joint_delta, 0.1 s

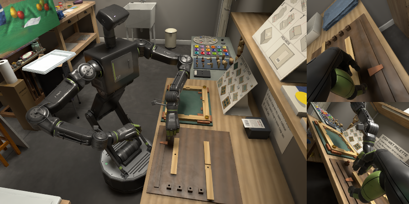R joints 40 77 -58 105 147 -52 -89, 384 -223 151, 8 50 -86, 14 85 51, 36, tips 15 22 124, 24 72 125, 6 72 125, -10 40 66, -22 39 59. L joints 79 21 -100 94 59 -44 32, 482 -47 71, 0 1 -100, -60 80 1, 18, tips 15 -23 125, 15 -70 125, 6 -43 74, -10 -41 66, -22 -39 60. Torso joints 443. Base. Camera 933 -697 926, -52 60 -61, 77 64 -3

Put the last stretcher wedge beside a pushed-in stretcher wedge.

R500500500502499501501499t500500500i500500500m500501500r500500500l500500500 L488464491448547538408501t500500500i500500500m500500500r500500500l500500500 B500500500
